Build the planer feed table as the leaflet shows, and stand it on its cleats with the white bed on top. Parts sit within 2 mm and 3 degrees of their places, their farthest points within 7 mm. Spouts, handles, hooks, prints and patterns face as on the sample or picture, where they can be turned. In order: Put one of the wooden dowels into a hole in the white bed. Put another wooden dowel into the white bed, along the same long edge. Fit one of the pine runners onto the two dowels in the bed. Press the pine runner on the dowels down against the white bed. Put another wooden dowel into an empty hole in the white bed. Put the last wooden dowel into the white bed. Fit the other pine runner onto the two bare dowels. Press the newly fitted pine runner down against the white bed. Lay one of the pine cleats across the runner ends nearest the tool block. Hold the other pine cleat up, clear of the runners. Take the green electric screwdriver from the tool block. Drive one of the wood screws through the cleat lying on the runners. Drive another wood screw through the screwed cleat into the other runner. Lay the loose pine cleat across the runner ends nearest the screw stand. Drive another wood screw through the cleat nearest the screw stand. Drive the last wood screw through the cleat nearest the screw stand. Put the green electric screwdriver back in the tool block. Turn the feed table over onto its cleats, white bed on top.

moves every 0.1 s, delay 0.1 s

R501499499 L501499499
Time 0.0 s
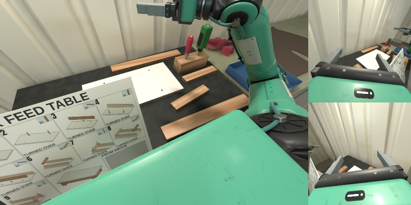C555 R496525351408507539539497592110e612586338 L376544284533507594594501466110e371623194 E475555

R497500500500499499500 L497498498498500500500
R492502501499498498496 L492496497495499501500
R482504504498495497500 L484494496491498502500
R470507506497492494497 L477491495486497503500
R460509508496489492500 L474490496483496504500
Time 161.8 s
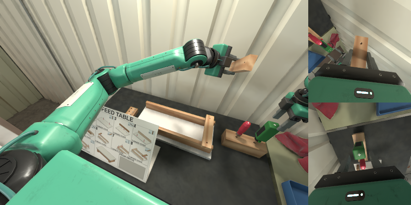C544 R632607328500600500460500408060e655555237 L584561367590535526520413545043e447573356 E523544

R498528500499500499500
R498526500
R498524499
R498522499
R499516499
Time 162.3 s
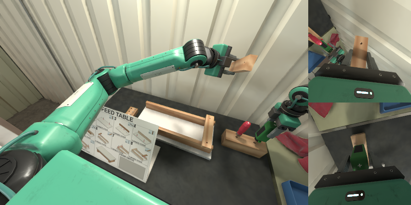C544 R631622328501600499460499408060e655561238 L583561367590535526520413545043e447573355 E523544

R499508499
R499503499
hold
hold
R498498499500500500460
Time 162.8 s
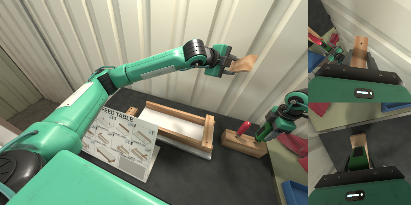C544 R631626329501600499460500408060e654563238 L583561367590535526520413545043e447573355 E523544

R498498499500500500460
R499499499500500500460
R499499499500500500490
R499499499500500500490
R499499499500500500490
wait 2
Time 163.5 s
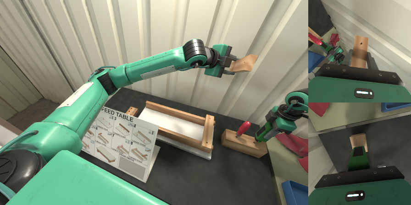C544 R631626328500600499460499408042e655563238 L583561367590535526520413545043e447573356 E523544

R498499500
hold
hold
hold
R499494499
R499487499e500492501
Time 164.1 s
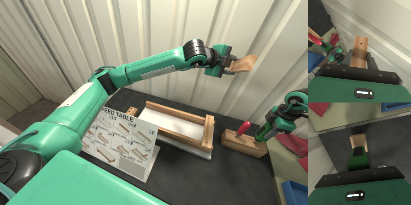C544 R631626329501600499460499408042e654563239 L583561367590535526520413545043e447573355 E523544

R498475499
R498465500
R498458500
R498457500
R498461500
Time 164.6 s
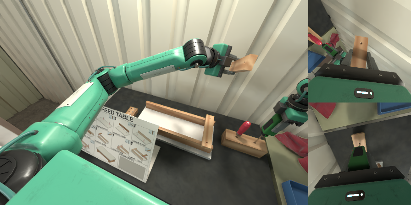C544 R631610328501600499460499408042e655557238 L583560367590535526520413545043e447573355 E523544

R498468500
R498478499
R498487499
R499493499
hold
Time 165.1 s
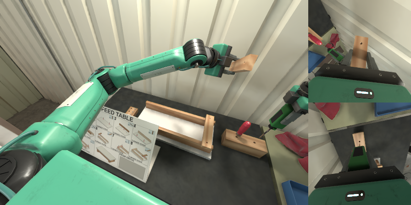C544 R631598328501600499460499408042e654552238 L583560367590535526520413545043e447573355 E523544

hold
hold
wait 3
R500494501500499502500
R502488504500498504500
R506480508500496508500
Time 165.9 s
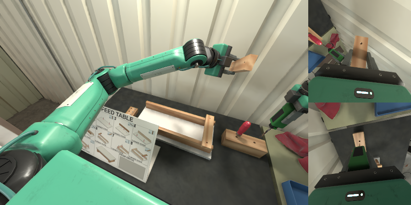C544 R632597329498600499461498408042e654552239 L583560367590535526520413545043e447573355 E523544

R509473511499495511500
R511469513498494513500
R510467513497495512500
R504469507497499505500
R497471500497503497500
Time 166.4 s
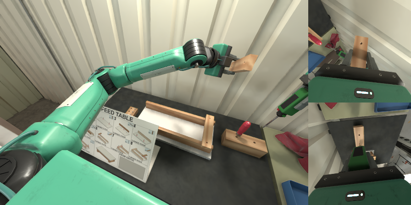C544 R637583335478597494471487405042e651549246 L583561367590535526520413545043e447573355 E523544

R490471491500505491500
R485470485503506487500e501479491
R486472484504505487500e501474487
R488476487503503490500e499477491
R491484492502502494500e499488495
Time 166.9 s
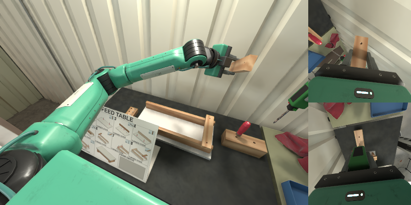C544 R632569330497600498461497408042e651539243 L583561367590535526520413545043e447573356 E523544

R495491496501501497500e499495499
hold
R498497499
hold
hold
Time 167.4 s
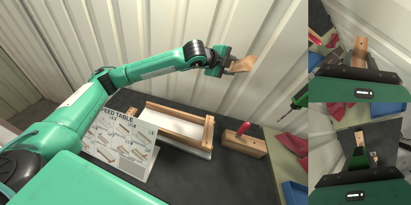C544 R631566329501600499460499409042e651536241 L583561367590535526520413545043e447573355 E523544

hold
hold
B500502500
B500509500
B500519500
B500529500
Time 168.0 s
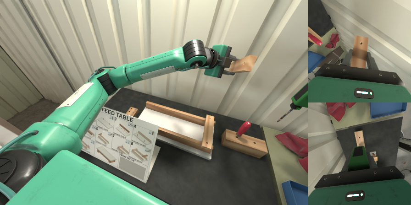C544 R631567329500600499460499409042e650536241 L583561367590535526520413545043e446573356 E523544

B500538500
B500547500
B500553500
B500558500
B501563500
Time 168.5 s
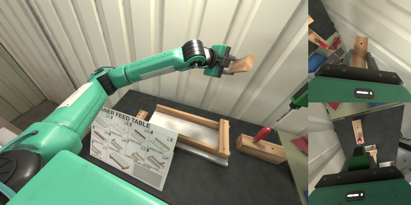C544 R630566329501600499460499408042e650535241 L583561367590535526520413546043e446573355 E523544

B501566500
B500568500
B500568501
B500566501
B500563500
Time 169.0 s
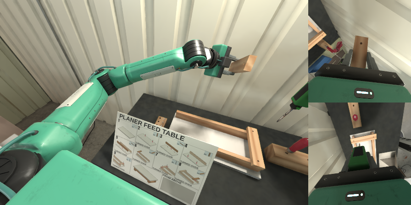C544 R631566329501600499460499409042e651535241 L583561367590535526520413546043e447573355 E523544

B500558500
B500553500
B500544500
B500537500
B500528500
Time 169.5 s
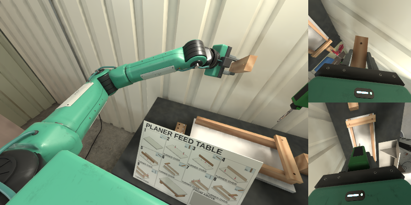C544 R631566328501600499460499409042e652536240 L584561367590534526520413546043e448573355 E523544

B500518500
B500508500
hold
hold
hold
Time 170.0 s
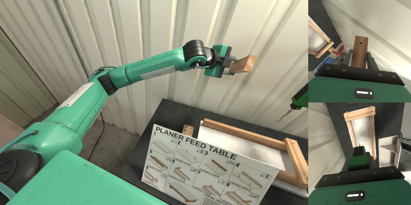C544 R631566328501600499460499409042e651536240 L584561367590534526520413545043e447573355 E523544

hold
hold
E495500
E474501
E443501
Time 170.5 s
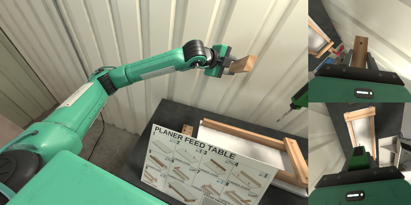C544 R630566329501600499460499408042e651536241 L583561367590535526520413546043e446573355 E523544

E410502
E386502
E378502
E388502
E415502
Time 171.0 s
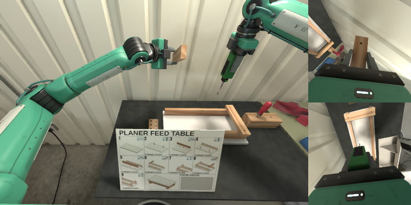C544 R573566376501600499505499400042e630535307 L513561389569535563498413550043e396573318 E497544

hold
hold
hold
hold
hold
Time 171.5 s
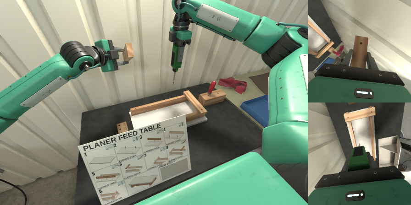C545 R527566391501600500533499406042e602535341 L466561386548535581484413547043e375573284 E480545

hold
hold
R495500496 L494501494500501503500
R489503493500499500500 L488504490499501506500
R479507489500498500500 L478507484499502510500
R470511486500497500500 L469510478498504515500
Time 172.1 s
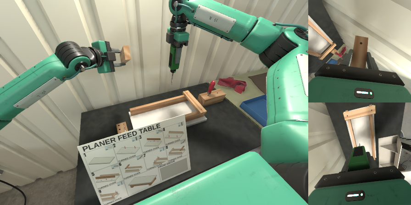C545 R523567389501600500535499406042e600535341 L462562383546538580490413548043e372572282 E480545

R462515483500496500500 L462512475498504517500e476484476
R458517481500496500500 L460513475498504518500e476483474
R457519480500496500500 L458513476498504518500e477486472
R457520480500496500500 L456512476498504518500e479489472
R457519480501496500500 L456511477498505518500e481490472
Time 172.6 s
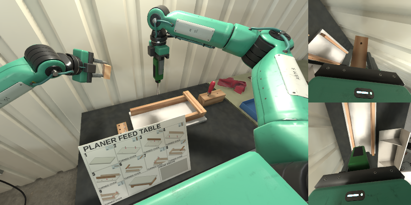C545 R503578381501600500541499409042e590538347 L442570371537555575522416550043e360565268 E480545

R458519480500496500500 L457511479498505518500e483492473
R457517481500496501500e465504509 L459508481499504518500e485490475
R458520480500496501500 L462510482499504518500e488493477
R459518481500496501500 L465508484499504518500
R459519481500496500500 L469508485499504518500
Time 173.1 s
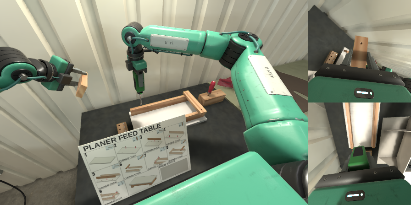C545 R479589370501600500548499412042e572540352 L419576361522567571553430549043e351559253 E480545

R458519481500496500500 L473506487499504518500
R459519481501496500500 L476506489499504518500
R459519481501496501500 L479505489499505518500
R461517481500496501500 L482505490499504518500
R466515483500497500500 L485504491499504518500
